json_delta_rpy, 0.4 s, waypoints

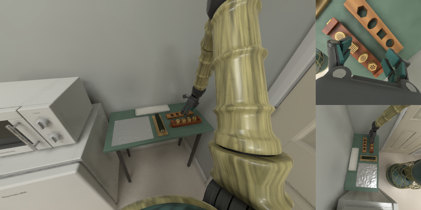R 592 -608 825, 23 5 -97, 21 -98 0, 89. Head -31 35. Camera 126 -46 1377, 70 -42 -58, -51 -86 0

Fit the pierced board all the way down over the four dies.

{"arm": {"position": {"x": 31.6, "y": 0.7, "z": -0.8}, "rotation": {"roll": -0.9, "pitch": 4.9, "yaw": 23.6}}, "head": {"pan": 0.1, "tilt": -0.1}}
